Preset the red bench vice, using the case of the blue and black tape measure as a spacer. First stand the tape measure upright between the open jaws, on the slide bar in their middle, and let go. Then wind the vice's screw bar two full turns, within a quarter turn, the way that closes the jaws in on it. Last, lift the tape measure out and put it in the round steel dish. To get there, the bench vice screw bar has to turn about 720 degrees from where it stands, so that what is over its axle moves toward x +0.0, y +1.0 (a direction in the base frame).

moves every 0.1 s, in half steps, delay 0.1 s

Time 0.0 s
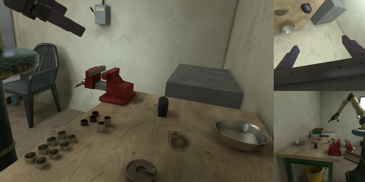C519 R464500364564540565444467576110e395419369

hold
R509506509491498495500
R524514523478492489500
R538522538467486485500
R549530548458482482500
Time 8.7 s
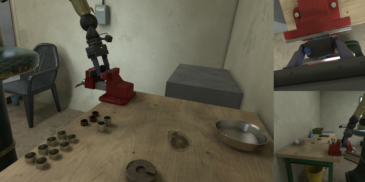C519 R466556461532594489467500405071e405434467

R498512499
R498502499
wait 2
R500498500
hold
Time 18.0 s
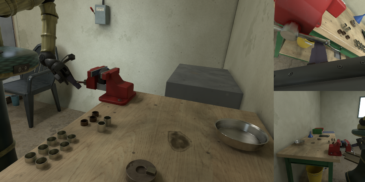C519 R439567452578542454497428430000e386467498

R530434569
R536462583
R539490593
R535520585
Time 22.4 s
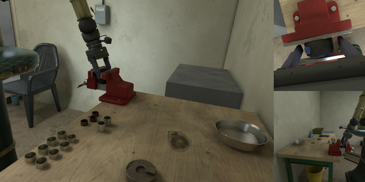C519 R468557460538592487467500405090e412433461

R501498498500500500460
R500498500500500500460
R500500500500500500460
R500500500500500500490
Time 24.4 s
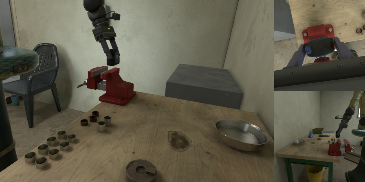C519 R478533453542590487470500405071e411421437

R585506435500498494500
R582508437500496494500
R584510437498496493500
R585510435498496493500
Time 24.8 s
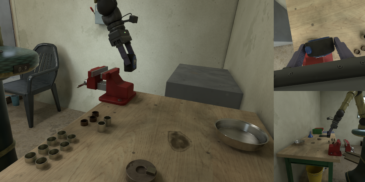C519 R497535438546588487472501404071e422425430

R584510437498496493500
R584510437499496491500
R584510437499496491500
R582510437498496493500
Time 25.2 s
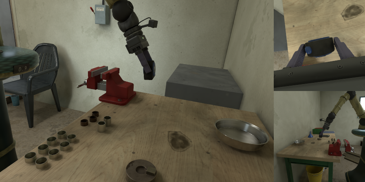C519 R518538422551585488476501403071e434433421

R584510437498496493500
R584510437498496493500
R584510437498496493500e542558430
R584510437499496491500
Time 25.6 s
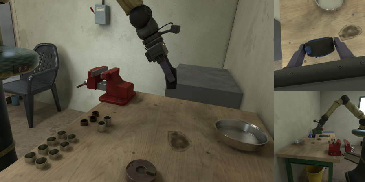C519 R535541410555583488478500402071e444443409

R584510437501496492500
R583512441500496494500
R585516442498496493500
R582520443498496493500
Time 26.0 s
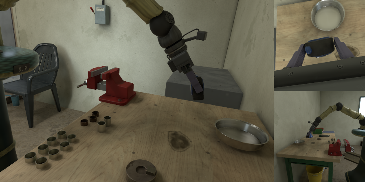C519 R556544394560580489481500402071e453459393

R572526448498496493500
R561532455498496493500
R549532468
R535528478499498496500
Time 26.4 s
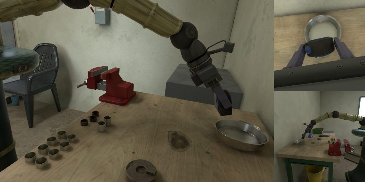C519 R572550382563577490484500401071e460483386

R520516492
R507504498
hold
hold
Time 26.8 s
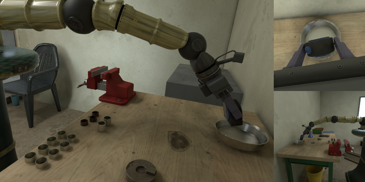C519 R577554378565576490485500401071e462496388

hold
hold
R497496501
R497494501
hold
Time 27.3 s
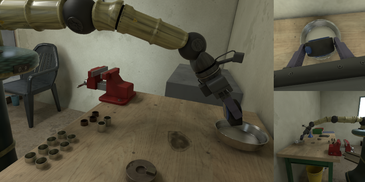C519 R577554379565576490485500401071e462495388

hold
hold
R503518505501500498500
R504540508499500496500
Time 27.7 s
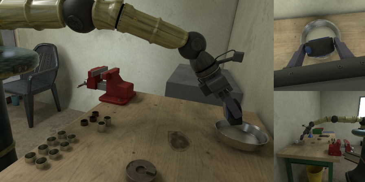C519 R577554379565576490485500401071e462495388

R504552508
R501548504
R497538501
R498526499
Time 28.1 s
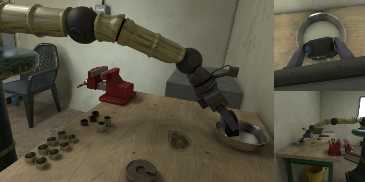C519 R578564380566575490485500401071e463502390

R500512500
hold
hold
R500500500500500500500
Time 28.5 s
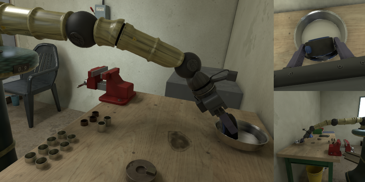C519 R578567380566574490485500401071e463505390

hold
hold
hold
R500498500
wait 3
R500498500500500500515
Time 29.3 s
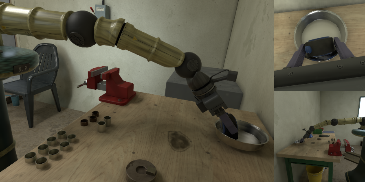C519 R578567380566574490485500401071e463505390

hold
hold
R496492501
R487480502
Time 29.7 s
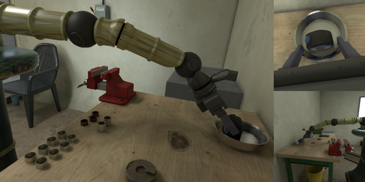C519 R578567380566574490485500401086e463505390

R478458503
R473440504502500501512
R472426503
R469420504500500500520
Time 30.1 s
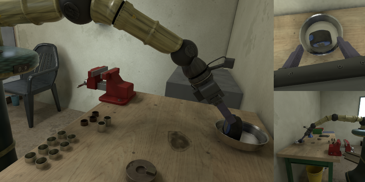C519 R574559380566574490485500401086e461489387

R471420505
R473426506499500502504
R478442503
R485458501
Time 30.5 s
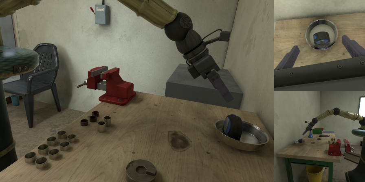C519 R567540381566574490485500401110e456470386

R492476499
hold
hold
hold
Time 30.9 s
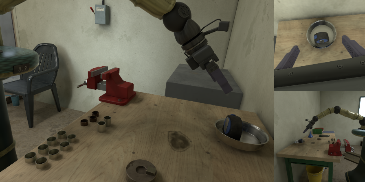C519 R565536381566575490485500401110e453465385

R499498502
hold
hold
hold
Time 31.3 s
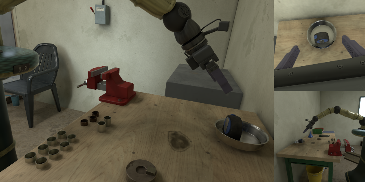C519 R565536381566575490485500401110e453465385

hold
hold
hold
hold
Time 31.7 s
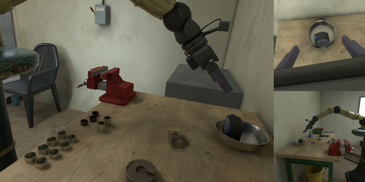C519 R565536381566575490485500401110e453465385

done
